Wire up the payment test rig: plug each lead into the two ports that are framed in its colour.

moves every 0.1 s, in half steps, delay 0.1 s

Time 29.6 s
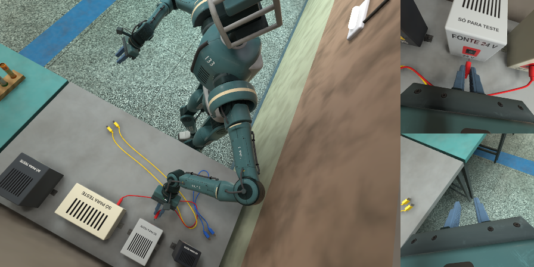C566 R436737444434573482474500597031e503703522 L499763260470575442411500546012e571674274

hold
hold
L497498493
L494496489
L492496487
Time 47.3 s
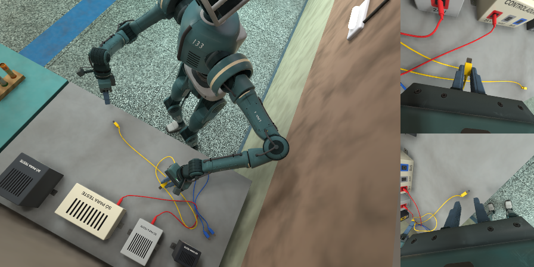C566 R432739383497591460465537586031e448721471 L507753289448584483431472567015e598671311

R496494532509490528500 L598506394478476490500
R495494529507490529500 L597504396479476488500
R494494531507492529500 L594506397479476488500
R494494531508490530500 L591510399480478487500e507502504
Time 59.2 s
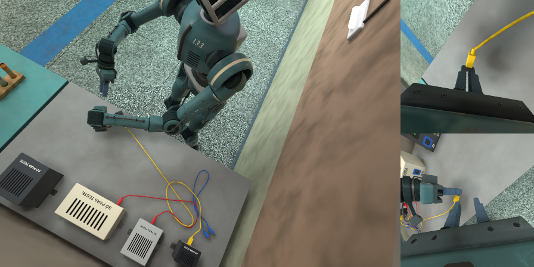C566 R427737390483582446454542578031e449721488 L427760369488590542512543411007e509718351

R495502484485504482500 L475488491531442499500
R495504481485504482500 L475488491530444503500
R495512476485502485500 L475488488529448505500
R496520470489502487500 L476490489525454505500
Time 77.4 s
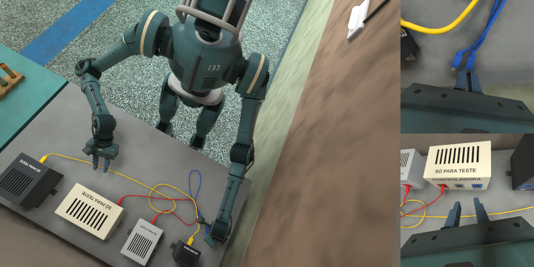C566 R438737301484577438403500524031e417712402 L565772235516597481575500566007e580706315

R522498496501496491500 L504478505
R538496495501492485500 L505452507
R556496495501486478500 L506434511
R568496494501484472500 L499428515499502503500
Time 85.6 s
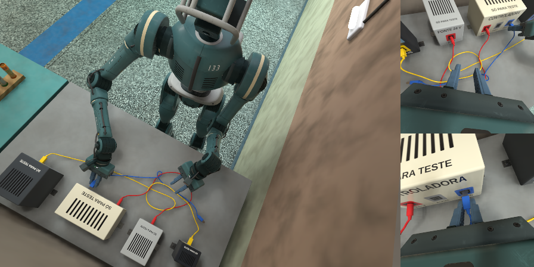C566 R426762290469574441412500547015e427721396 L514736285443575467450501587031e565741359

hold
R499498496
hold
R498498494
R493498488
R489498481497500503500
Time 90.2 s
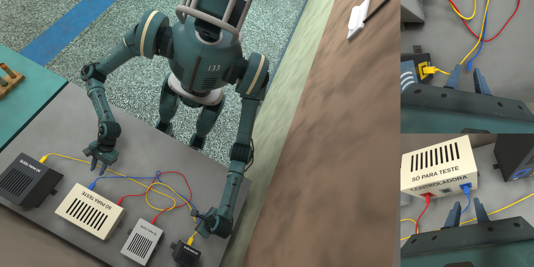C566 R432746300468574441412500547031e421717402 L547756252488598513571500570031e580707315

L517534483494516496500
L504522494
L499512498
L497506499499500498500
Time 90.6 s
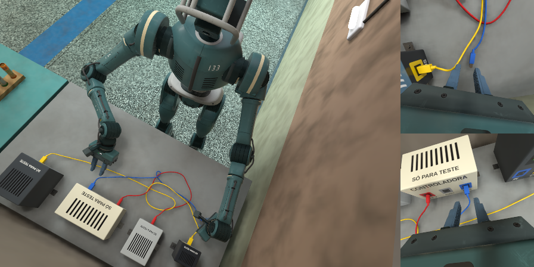C566 R432746300468574441412500547031e421717402 L549761250491599511576500565031e579705315

hold
hold
L502500499
L510510503500494500500
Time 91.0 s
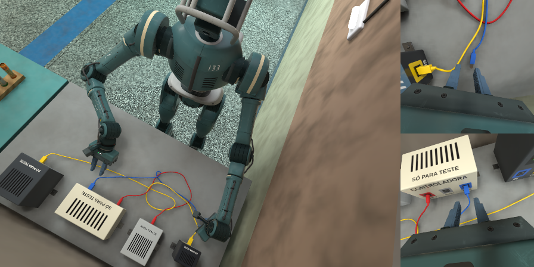C566 R432746300468574441412500547031e421717402 L549762249491599511576499565031e578705315

L518520504500488500500
L518534504500486500500
L514540503498488501500
L506534506
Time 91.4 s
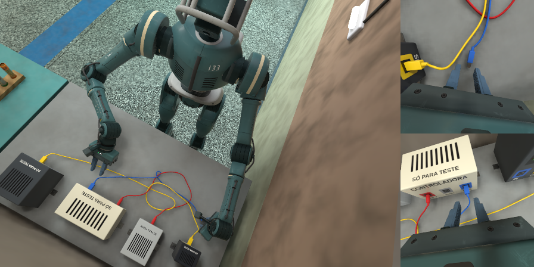C566 R432746300468574441412500547031e421717402 L552768250490599510570500571031e581709316

L501520502500498500500
L498512501
L498506501
hold
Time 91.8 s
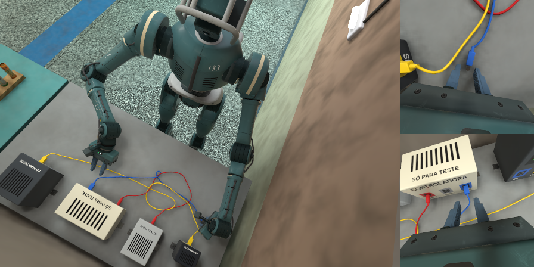C566 R432746300468574441412500547031e421717402 L553772251490599510569500572031e580709317

hold
L500500500500500500469
hold
hold
hold
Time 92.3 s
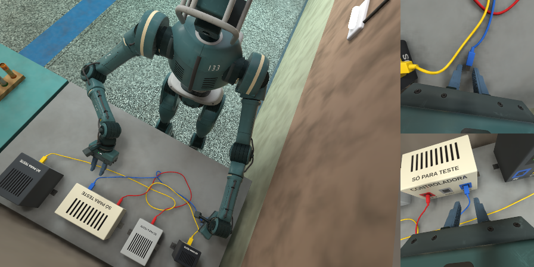C566 R432746300468574441412500547031e421717402 L553772251490599510569500572020e580709317

hold
hold
hold
hold
R506498500499498496500 L501488502
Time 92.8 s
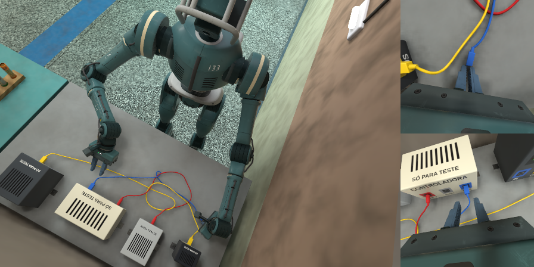C566 R432746300468574441412500547031e421717402 L553772251490599510569500572007e580709317

R515496499497494492500 L503474503
R525492499496490484500 L505452507
R536490500498486477500 L504432511501500502500
R543488501497484474500 L495426517499502504500
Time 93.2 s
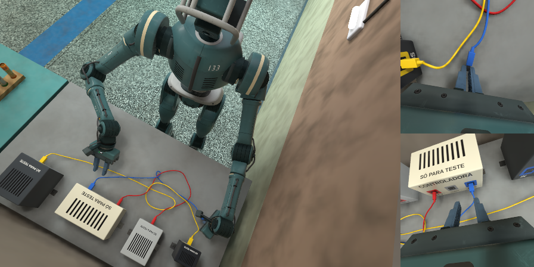C566 R437745300481576438409510541031e420717403 L553762252490599509570500572007e584712318

R548486502498482471500 L480432520496506508500
R549486501500480470500 L444452529491516516500
R549484501500480470500 L412474538488524526500e496534523
R549486501500482470500 L387490546486528533500
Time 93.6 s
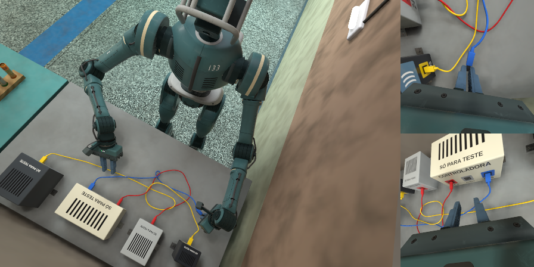C566 R446742300503577436409528529031e419716405 L545752257482598506575510566007e586715320

R550486503500482470500 L373498548487530539500
R550486503502480470500 L368500552488532543500
R548484504504480471500e508506493 L368500552488534543500
R548482504504482471500 L369500554490532544500
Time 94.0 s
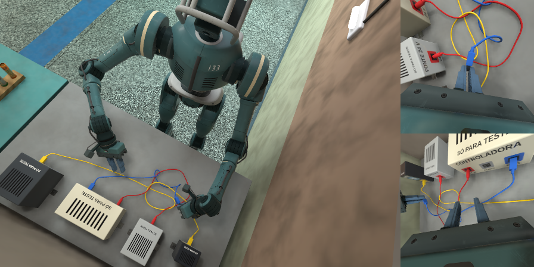C566 R458738301532573439415550515031e419716404 L514751270452588504581542542007e578725329

R550486503506482470500 L367498557494532543500
R549492499506482475500 L375498554498530541500
R548502491505486479500 L390498549498528537500
R547520483503492486500 L419498536500520528500
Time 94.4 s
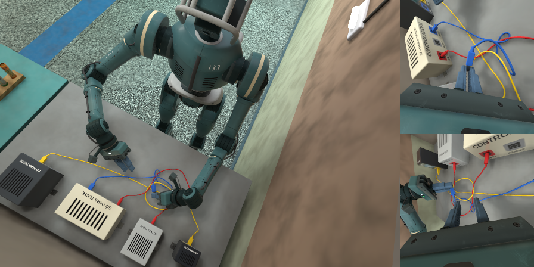C566 R467736301551568447423564508031e421718402 L490750280432572514573564525007e570727333

R542530476502494493500 L449498523500514517500
R529526481 L476498511501506508500
R516516486
R510510492
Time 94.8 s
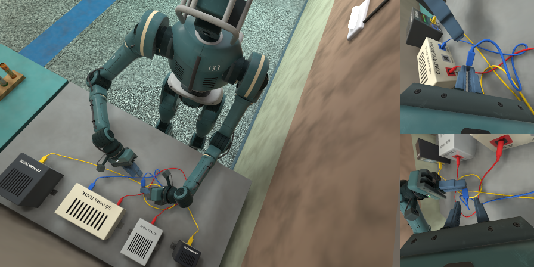C566 R475741297556566450426567506031e426721396 L481750284426564520567572519007e563726335

R505506496 L500500500500500500500
hold
hold
hold
R505506492502502499500
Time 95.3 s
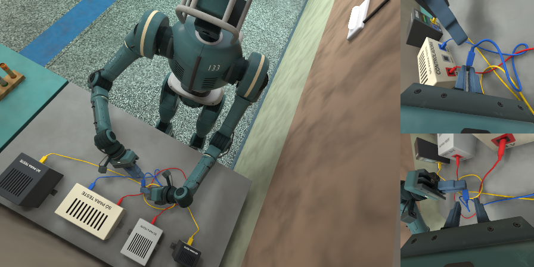C566 R476743296556566449426567506031e428722395 L481750284426564520567572519007e563726335

R513512484
R520518478502502499500
R522522477503502501500
R519518482
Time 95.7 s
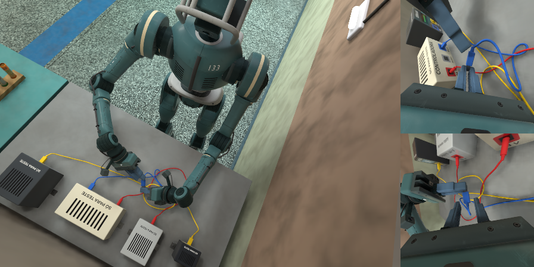C566 R478745293555566450427567508031e430722393 L481750284426564520567572519007e563726335

R511512490
hold
R501502497
R502502499500500500469
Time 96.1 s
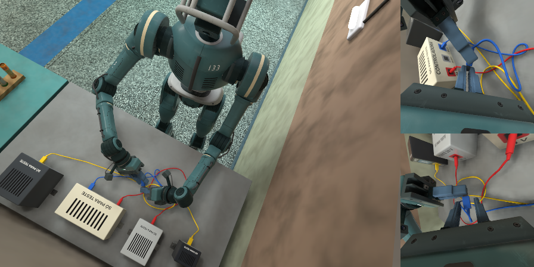C566 R481748290555567450426567509031e433723390 L481750284426564520567572519007e563726335

hold
R500500500
hold
hold
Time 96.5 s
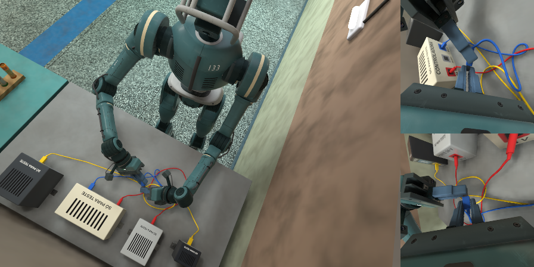C566 R481748290555567450426567509015e433723390 L481750284426564520567572519007e563726335

hold
hold
hold
L501500502500500500510
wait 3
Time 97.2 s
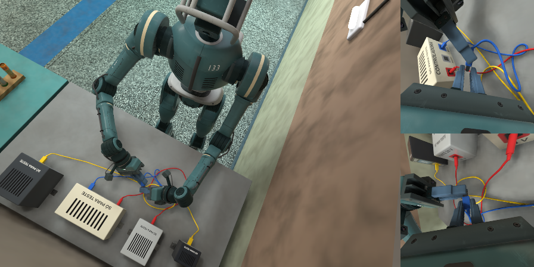C566 R481748290555567450426567509015e433723390 L481750285426564520567572519017e563726335

L506496498500500500514
L513490495
R492500503499502503500 L527478492
R477502508498504505500 L542468487501496497500
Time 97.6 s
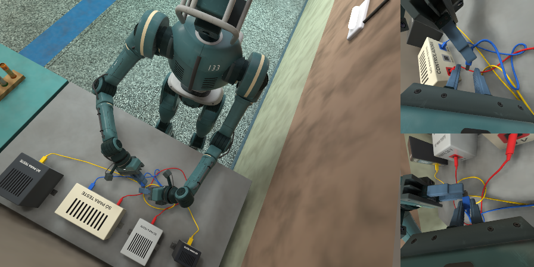C566 R481748290555567450426567509015e432723390 L483748284426564520567572519031e565726334

R451506518498508511500 L552466485504484494500
R421508529497512520500 L551476488509470490500
R395510540495516527500 L548492491516458486500
R380512544496518529500 L544502492522448484500
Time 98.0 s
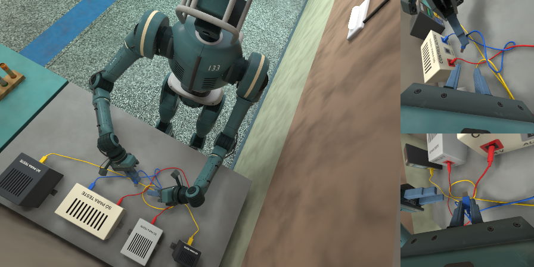C566 R471749294545570446421560512015e428722396 L492743282427566514567568529031e570729335

R372512547496518531500 L540508494524440483500
R370510547497520533500e461474569 L538512495526438484500
R371512549497520533500e467474567 L539512496528438488500
R371512549500520534500e469468562 L540510498529438492500
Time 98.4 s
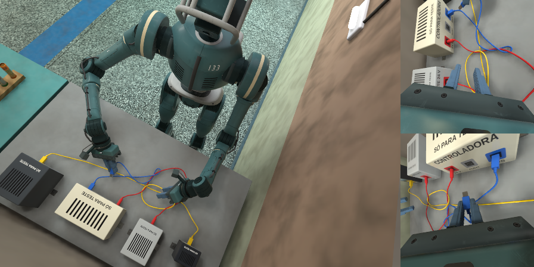C566 R444751304520576438412541522015e418716411 L501744280433574496554552566031e573734341

R369510550502520533500e474464556 L540510498530438495500
R372510551502520533500e479466552 L539510496530438500500
R373514548503518533500e484470544 L540510498530438502500
R383516541504516528500 L540508498529440504500
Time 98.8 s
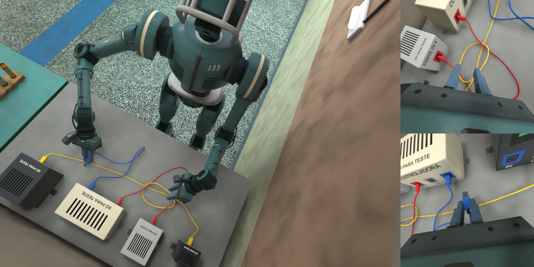C566 R416753315491578438409519536015e412709424 L510746280441579483517533593031e572738348

R402524523503514525500 L538508499529440509500
R427536505502510518500 L537510497528440511500
R455538487501506508500 L533508498523446511500
R473528478 L527506499519456510500
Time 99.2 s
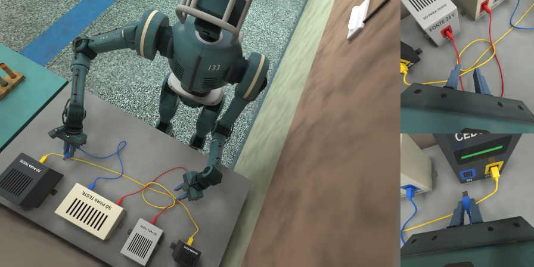C566 R393760320471576442411501546015e411708426 L519748279446580474468509594031e568741357

R485516478 L519504499512470509500e497506516
R493506486501500502500 L508502499506486504500e512506504
R497502492 L504500499e512504498
L500498500500498500500e506502498
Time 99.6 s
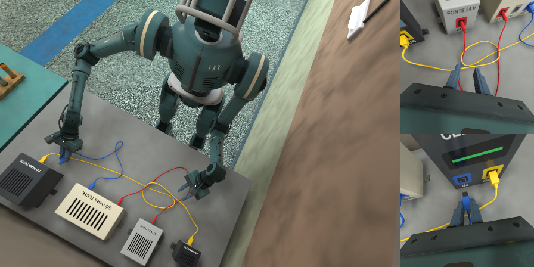C566 R390763316470575442411500546015e412710423 L522749279447579470451500587031e568742359

L498500501e502500499
hold
hold
L500500500
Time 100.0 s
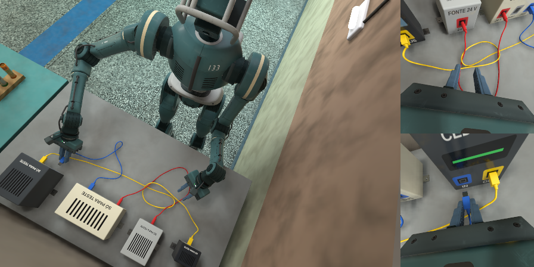C566 R390763316470575442411500546015e413710422 L522749279447579470450500586031e568742359

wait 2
R498492494
R493486488500502500500
R489488481
R487496477
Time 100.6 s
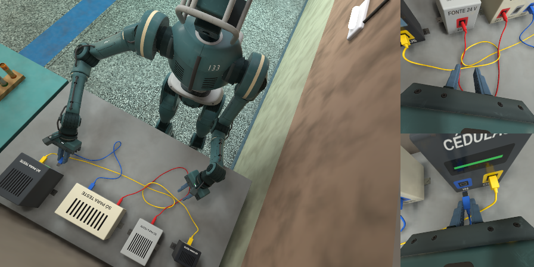C566 R389761314469575442412500547015e413710421 L523749279447579470450500587031e568742359

R489500481
R493500486
R496500489
R495500491
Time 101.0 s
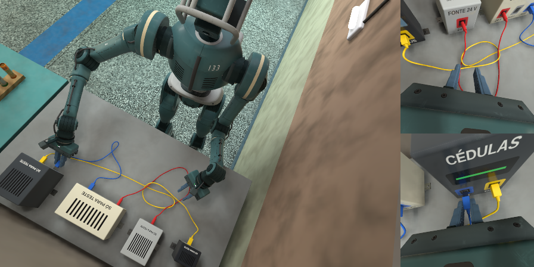C566 R387761310469575442412500547015e413711417 L522749279447579470450500587031e568742359

R495500493
hold
hold
R493498488
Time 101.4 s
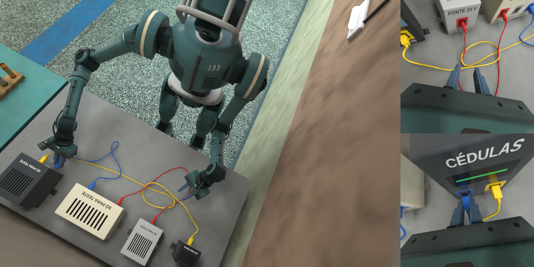C566 R387761310469576442412500547015e414711416 L523748279447579469450500587031e568742359

R491498480498500501500
R487498475496500501500
R486498473
R486498473
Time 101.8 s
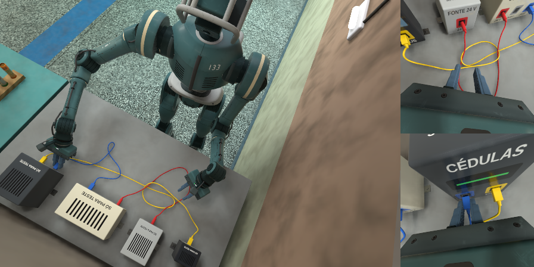C566 R386761308469576443412500547015e414712414 L523748279447579469450500587031e568742359

R488498479
R495498493496500501500
R501498502498500501500
R503498503
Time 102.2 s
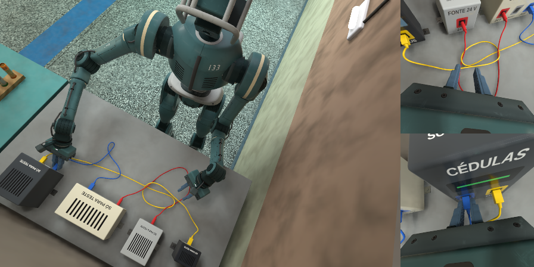C566 R386761308469576443412500547015e414711413 L523748279447579469450500586031e568742359

hold
R503498501
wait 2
R503498501500500500510
R503498503500500500508
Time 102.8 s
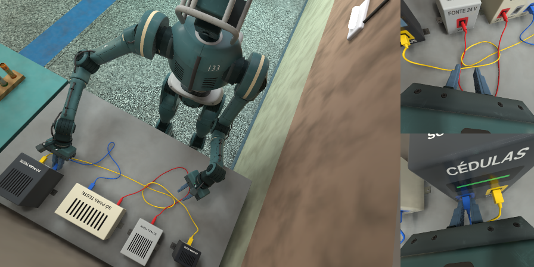C566 R386761308469576442412500547015e414711414 L522749279447579470450500587031e568742359

hold
hold
R501496504500500500508
R504486511
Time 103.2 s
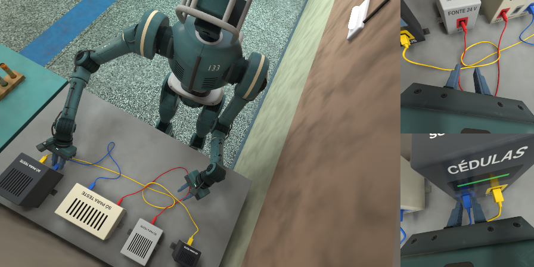C566 R386761308469576442412500547023e414711414 L522749279447579470450500587031e568742359

R511468524
R520450537
R528436554
R535430566
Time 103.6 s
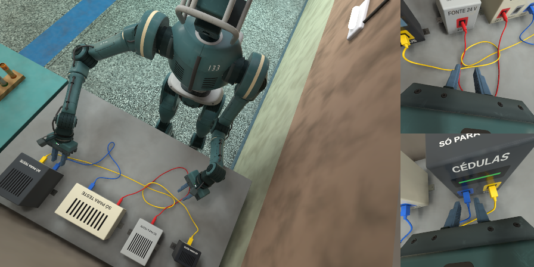C566 R388754313469575442412500547031e411708420 L522749279447579470450500587031e568742359

R540434575
R540442579
R536454570
R527470550
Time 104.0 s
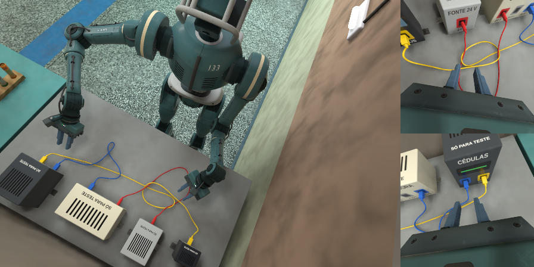C566 R397740328469575442412500547031e406694435 L522749279447579470450500587031e568742359

R517484528
hold
hold
hold
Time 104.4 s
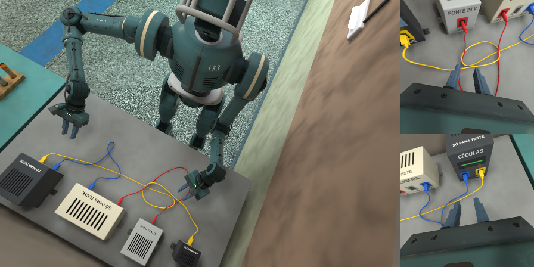C566 R401736336469575442412500547031e405684441 L523749279447579470450500587031e568742359

hold
hold
hold
hold
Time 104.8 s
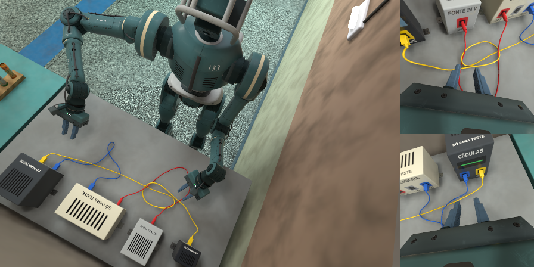C566 R401736336469576442412500547031e405684441 L523749279447579470450500587031e568742359

hold
hold
hold
hold
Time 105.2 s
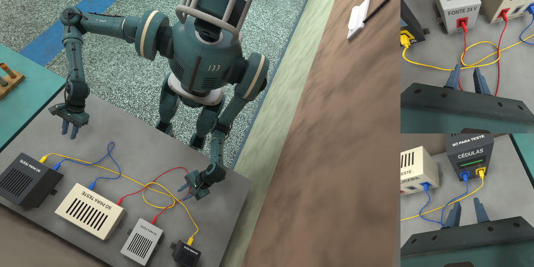C566 R401736336469576442412500547031e405684441 L522749279447579470450500587031e568742359

done
